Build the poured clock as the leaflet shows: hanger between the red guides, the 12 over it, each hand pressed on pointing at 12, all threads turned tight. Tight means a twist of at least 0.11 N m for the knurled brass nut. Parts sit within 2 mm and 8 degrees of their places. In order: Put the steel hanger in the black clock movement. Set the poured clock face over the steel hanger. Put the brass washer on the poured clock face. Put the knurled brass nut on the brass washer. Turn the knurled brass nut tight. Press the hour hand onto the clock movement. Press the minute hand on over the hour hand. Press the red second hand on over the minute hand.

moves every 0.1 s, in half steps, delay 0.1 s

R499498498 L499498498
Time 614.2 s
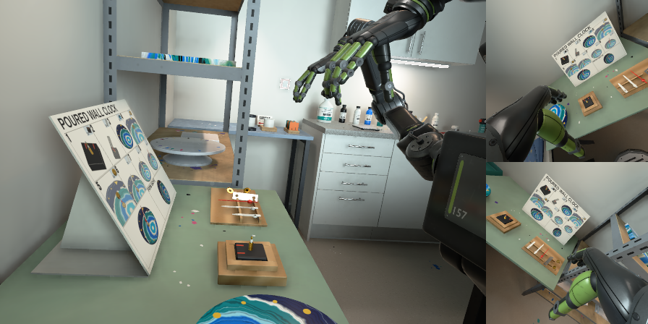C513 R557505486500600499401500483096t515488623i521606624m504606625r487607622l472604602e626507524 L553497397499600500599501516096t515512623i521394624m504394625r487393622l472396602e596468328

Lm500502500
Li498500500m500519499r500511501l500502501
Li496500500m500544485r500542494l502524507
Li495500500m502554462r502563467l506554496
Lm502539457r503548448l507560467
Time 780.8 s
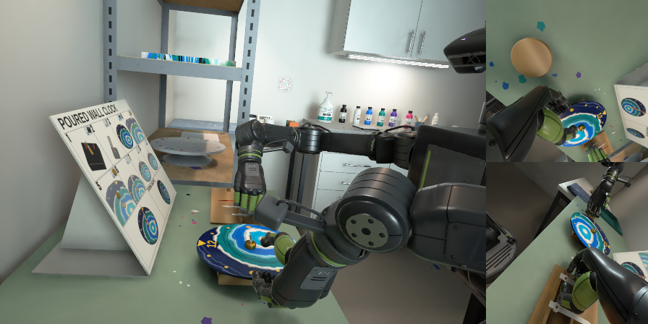C513 R517580442501600499506499400011t518529607i517565608m506543574r490540566l479539559e563540520 L515560362468525592509405529036t515477624i521428625m504426626r488424622l473420610e599517286

hold
Rt500505500i501495500
hold
Ri501495500
Rt500502500i500495500
Ri500495500
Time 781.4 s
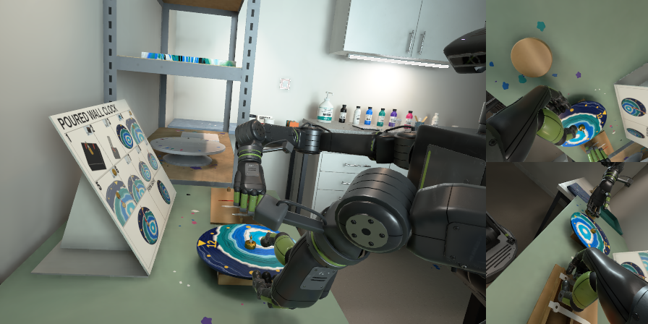C513 R517580442501600499506499400003t518533607i519560608m506543574r490540566l479539559e563540520 L515560362468525592509405529036t515477624i521428625m504426626r488424622l473420610e599517286

Rt500502500i500495500
Rt500499499i500499499
Rt501502498i501497498m500500499r500500499l500500499
Rm500500497r500500497l500500498
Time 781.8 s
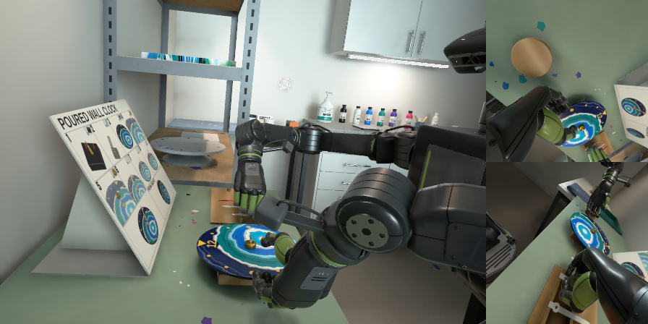C513 R517580442501600499506499400002t517533607i518557608m506543574r490540566l479539559e563540520 L515560362468525592509405529036t515477624i521428625m504426626r488424622l473420610e599517286

Rt500504498i501496498m500500497l500500497
Rt500505498i501495498m500500497r500500497
Rt500506497i501494497m500500497r500500497l501501498
Ri501493497m500500497r500500497l501501498
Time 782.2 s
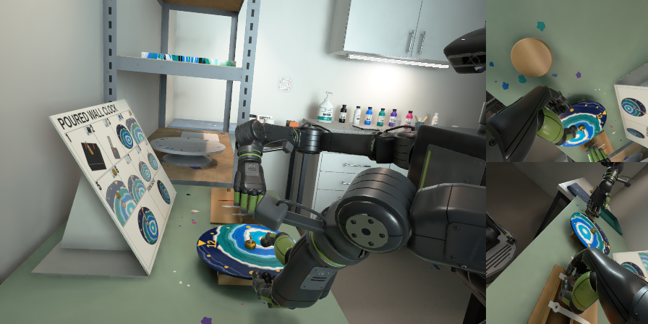C513 R517580442501600499506499400001t518534606i519556608m506543570r490540562l479539556e563540520 L515560362468525592509405529036t515477624i521428625m504426626r488424622l473420610e599517286

Rt500507496m500500497r500500497l501501498
hold
Ri501492496m500500497r500501497l500500498
R502500499
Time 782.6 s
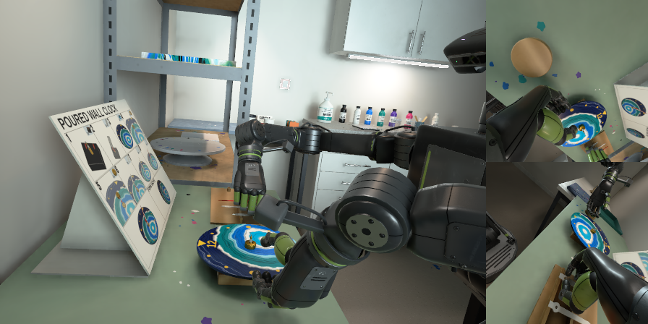C513 R517580442501600499506499400001t518534606i519556608m506543567r490540559l479540554e563540520 L515560362468525592509405529036t515477624i521428625m504426626r488424622l473420610e599517286

Rm500501497l500500498
hold
Rr499501499l500501499
hold
R502496501
